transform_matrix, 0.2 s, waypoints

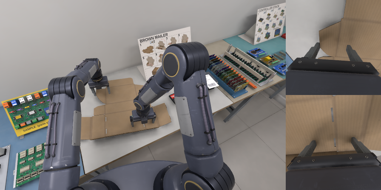R 403 -77 815, 0 0 -100, 1 -100 0, 110. L 651 153 841, -8 0 -100, 2 -100 0, 82. Base. Head -10 52. Camera 45 -13 1544, 61 -11 -79, -17 -98 0
right matrix: 1.000 0.012 -0.001 0.403 0.012 -1.000 0.001 -0.077 -0.001 -0.001 -1.000 0.815; gripper: 0.110
left matrix: 0.997 0.017 -0.075 0.651 0.017 -1.000 0.002 0.153 -0.075 -0.003 -0.997 0.841; gripper: 0.082
base: 0.000 0.000 0.000
head: -0.175 0.906

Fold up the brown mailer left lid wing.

right matrix: 1.000 0.012 -0.001 0.403 0.012 -1.000 0.002 -0.077 -0.001 -0.002 -1.000 0.800
left matrix: 0.986 0.016 -0.165 0.641 0.016 -1.000 0.000 0.137 -0.165 -0.003 -0.986 0.854; gripper: 0.042
head: -0.177 0.907
